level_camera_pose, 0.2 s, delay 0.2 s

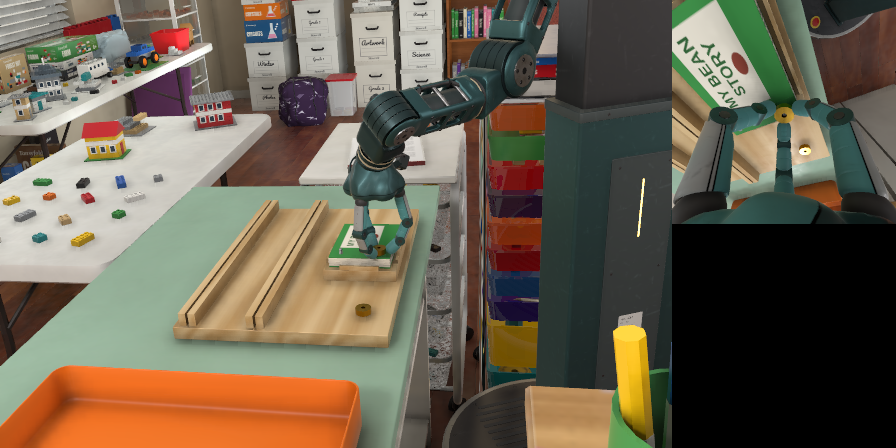R 31 499 1071, 1 100 0, 42 -1 -91, 23, tips 0 -20 152, 18 10 153, -17 10 153. Base. Camera 1340, -3 39 92, 100 8 0
R508625518501600500542499409023t500500500i500500500m500500500 B500500500

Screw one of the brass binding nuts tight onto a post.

R508625518501600500597499477025i501501499m498501499
